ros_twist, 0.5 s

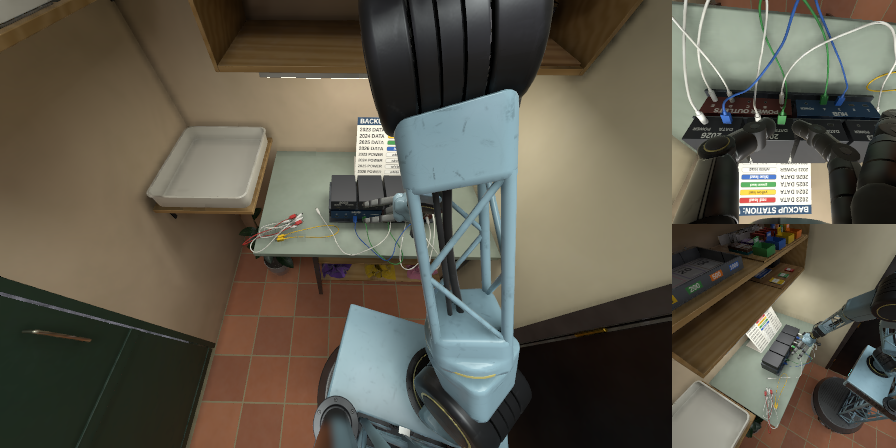R 579 145 172, 41 16 -90, -29 96 4, 21, tips 0 -23 176, 30 123 158, 0 21 178, -30 125 156. Base. Camera 8 224 898, 53 16 -83, 28 -96 0

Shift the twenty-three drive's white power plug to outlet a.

twist: {linear: {x: 0.004, y: 0.128, z: 0.002}, angular: {x: 0.38, y: 0.01, z: -0.08}}
gripper: {position: 0.022}
thumb: {thumb_x: 0.000, thumb_y: 0.000, thumb_z: 0.000}
index: {index_x: 0.000, index_y: 0.000, index_z: 0.000}
middle: {middle_x: 0.000, middle_y: 0.000, middle_z: 0.000}
ring: {ring_x: 0.000, ring_y: 0.000, ring_z: 0.000}
cmd_vel: {linear: {x: 0.000, y: 0.000}, angular: {z: 0.000}}
